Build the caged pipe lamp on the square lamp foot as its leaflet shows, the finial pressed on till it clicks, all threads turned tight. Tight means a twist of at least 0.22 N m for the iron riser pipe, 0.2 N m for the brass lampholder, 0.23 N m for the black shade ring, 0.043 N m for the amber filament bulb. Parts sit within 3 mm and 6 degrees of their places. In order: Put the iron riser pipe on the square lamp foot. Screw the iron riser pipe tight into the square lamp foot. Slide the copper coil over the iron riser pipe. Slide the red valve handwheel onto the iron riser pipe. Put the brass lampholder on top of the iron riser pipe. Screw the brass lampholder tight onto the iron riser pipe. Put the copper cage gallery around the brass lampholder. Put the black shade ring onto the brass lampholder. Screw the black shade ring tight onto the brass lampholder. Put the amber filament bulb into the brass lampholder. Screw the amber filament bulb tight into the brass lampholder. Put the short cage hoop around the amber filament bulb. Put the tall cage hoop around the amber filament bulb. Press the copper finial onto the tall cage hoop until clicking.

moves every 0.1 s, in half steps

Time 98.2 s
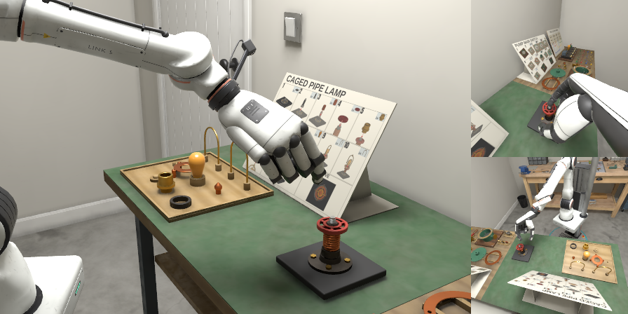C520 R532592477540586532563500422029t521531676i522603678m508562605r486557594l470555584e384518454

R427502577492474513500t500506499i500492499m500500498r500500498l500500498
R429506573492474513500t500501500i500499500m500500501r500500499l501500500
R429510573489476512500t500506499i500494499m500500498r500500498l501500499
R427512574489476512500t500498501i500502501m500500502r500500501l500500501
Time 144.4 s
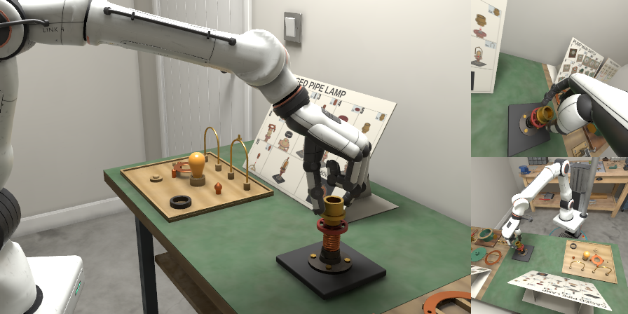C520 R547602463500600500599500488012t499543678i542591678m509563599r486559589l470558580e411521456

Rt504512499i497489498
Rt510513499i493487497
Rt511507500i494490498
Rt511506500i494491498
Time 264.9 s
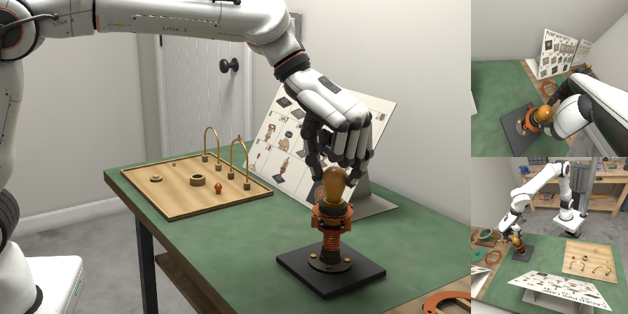C520 R547590462499600501588502452023t522536677i522597678m509563598r486559588l470558579e413522459

Rt498496500i501504500
Rt491498499i509502499
Rt482503500i517496500
Rt477509500i521491500
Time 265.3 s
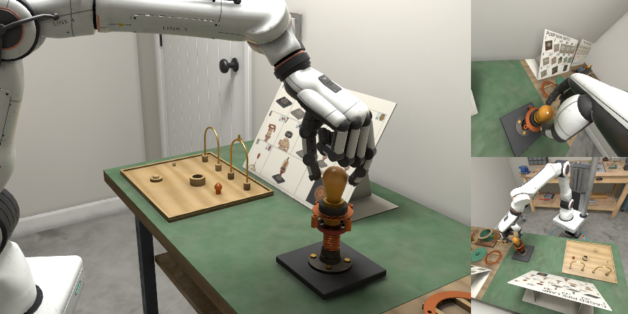C520 R547589463499600501588502452027t513533677i531600678m509563598r486559588l470558579e414522459

Rt482512500i516488500
Rt493512499i507490499
Rt503511499i498490499
Rt508510499i494491498
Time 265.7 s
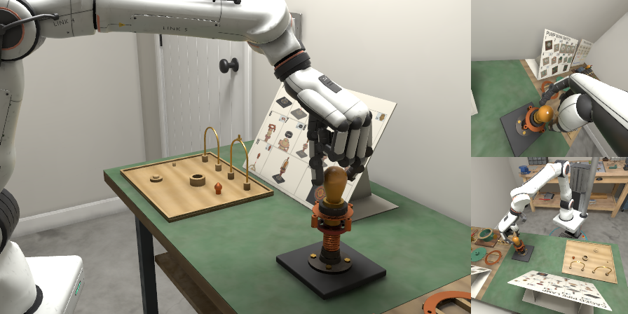C520 R547589463499600501588502452009t496545677i547588678m509563598r486559588l470558579e414522459

Rt508505501i494493499
Rt508503500i494494498
Rt509502500i493495498
Rt511502499i491496498
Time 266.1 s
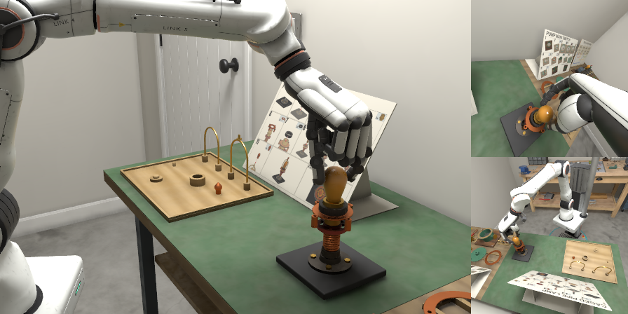C520 R547589463499600501588502452008t500546677i543589678m509563598r486559588l470558579e414522459

Rt513502499i490496498
Rt515503499i489496498
Rt515504498i489495497
Rt514506498i490493498
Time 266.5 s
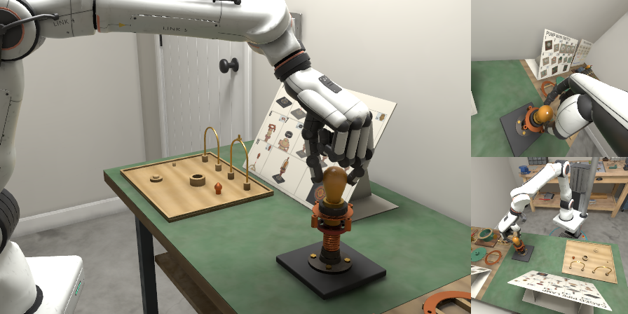C520 R547589462499600501588502452020t512538677i530596678m509563598r486559588l470558579e414522459

Rt512507498i492492498
Rt508498500i495501500
Rt507496500i498503500
R498498501t505495500i500504500
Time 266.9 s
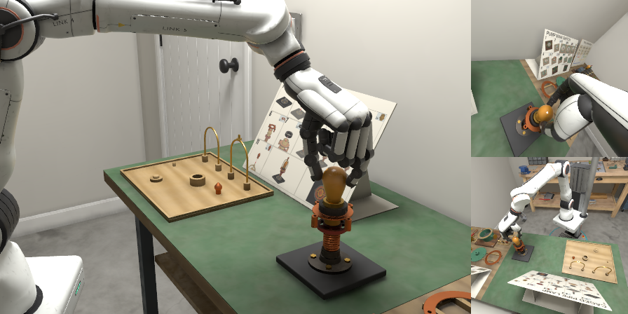C520 R547589463499600501588502452024t521535676i522599678m509563598r486559588l470558579e414522459

Rt496497500i505503500
Rt485501500i514499500
Rt478507500i521493500
Rt479512500i520489500
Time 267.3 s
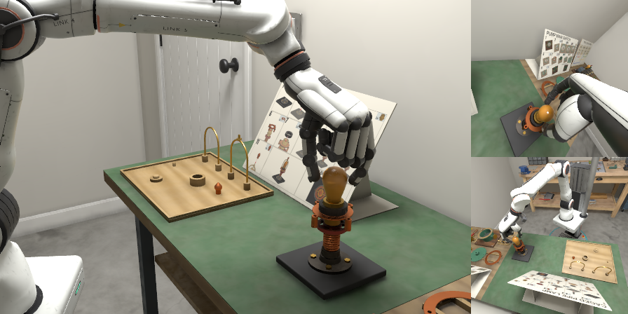C520 R547590463499600501588502452027t512533676i532600678m509563598r486559588l470558579e414522459

Rt488512500i510489499
Rt499511500i500490499
Rt507510499i495490498
Rt508509499i494491498
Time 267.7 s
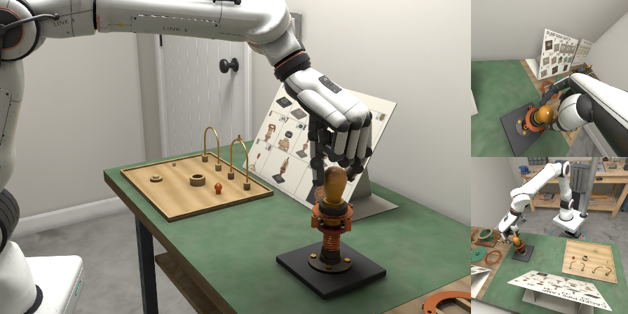C520 R547590463499600501588502452006t498548677i546587678m509563598r486559588l470558579e414522459

Rt508504500i495494498
Rt508503500i493495498
Rt511501500i492496498
Rt514500500i490497498
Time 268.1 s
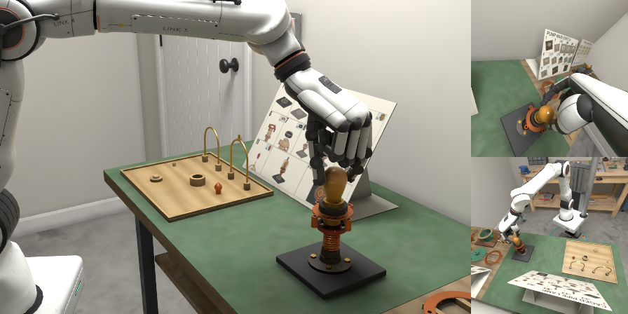C520 R547590463499600501588502452008t499546676i542589678m509563598r486559588l470558579e414522459

Rt516500500i489497498
Rt518501499i488496498
Rt518503499i488494498
Rt518504499i491493498
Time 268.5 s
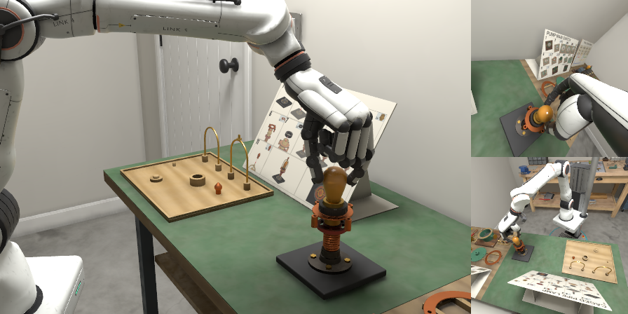C520 R547590462499600501588502452017t507540675i531595678m509563598r486559588l470558579e414522459

Ri494492498
Rt509504500i498495499
Rt507498500i499501499
Rt507494501i499505500
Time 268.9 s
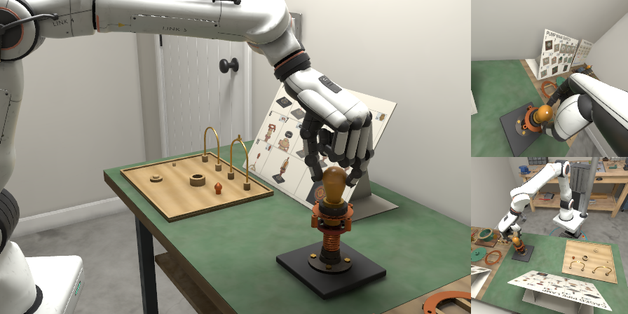C520 R547589462498600501588502452022t517536676i523597678m509563598r486559588l470558579e414522459

Rt505495500
hold
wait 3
Rm500500503r500499502l500499501
Rt499500500r500498505l501498504
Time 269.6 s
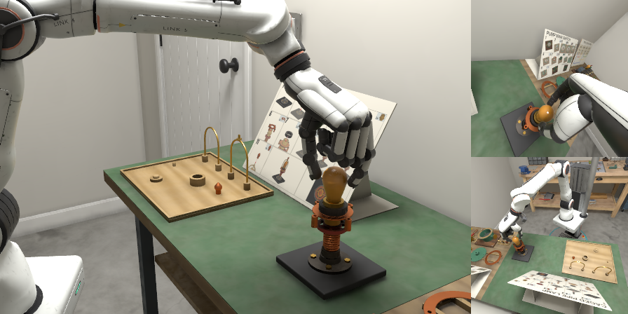C520 R547590463499600501588502452029t522532676i522601678m509563598r486558588l470558579e414522459

Rm500500503
Rt499498501i499502501
Rt500489502i500509501m500500502l500499501
Rt500474503i499527502m500500502
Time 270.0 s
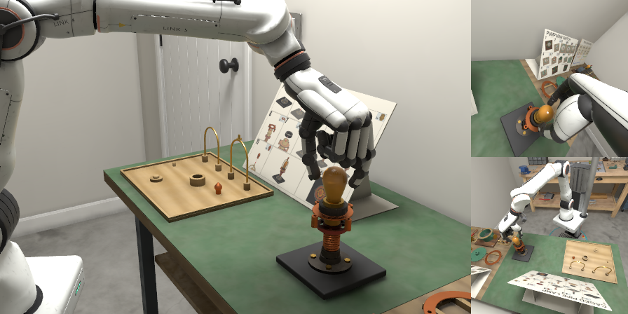C520 R547590463499600501588502452034t521528677i521605679m509563602r486557593l470556583e414522459

Rt501466501i500539499m500500503r500500501l500500501
Rt501467497m500499503l500500501
Rt500479496i501516497
Rt500488497i501507498
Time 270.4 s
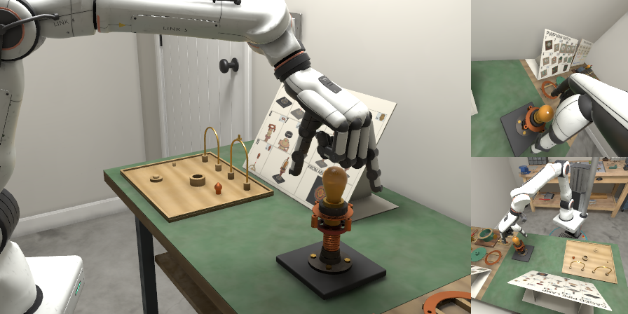C520 R547590463499600501588502452092t522489677i521643678m509562605r486556594l470555584e414522459

hold
Ri500503499
hold
R497484499
